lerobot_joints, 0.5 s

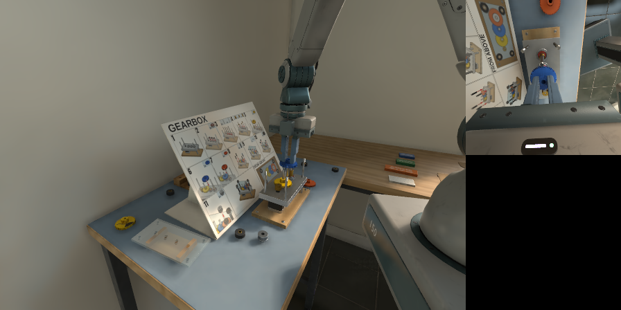R joints 13 24 -36 128 25 35 43, 336 -267 994, 0 0 -100, -94 34 0, 14. Torso joints 599. Base. Camera 345 320 1231, 24 -90 -37, -97 -25 -1
{"j1.pos": 12.9, "j2.pos": 23.9, "j3.pos": -36.2, "j4.pos": 127.8, "j5.pos": 24.8, "j6.pos": 35.3, "j7.pos": 42.5, "grip.pos": 12, "t1.pos": 598.8, "forward.pos": 0.0, "left.pos": 0.0, "turn_left.pos": 0.0}

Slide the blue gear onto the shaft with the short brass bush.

{"j1.pos": 13.5, "j2.pos": 24.5, "j3.pos": -35.6, "j4.pos": 127.9, "j5.pos": 25.5, "j6.pos": 34.6, "j7.pos": 41.9, "grip.pos": 0, "t1.pos": 598.9, "forward.pos": 0.0, "left.pos": 0.0, "turn_left.pos": 0.0}
